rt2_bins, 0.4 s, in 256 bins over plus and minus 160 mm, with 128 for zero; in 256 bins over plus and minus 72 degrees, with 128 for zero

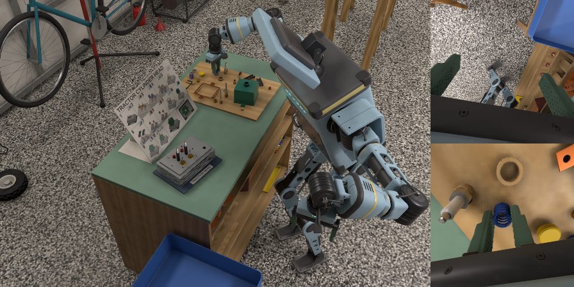R 226 -707 41, 0 0 -100, 88 47 0, 24. L 374 511 257, 0 0 -100, 70 -72 0, 110. Base. Camera 897 1117 1399, -24 -67 -70, -93 37 -4

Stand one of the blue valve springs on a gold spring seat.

0 149 161 159 128 128 128 224 128 128 128 128 128 128 0 128 128 128
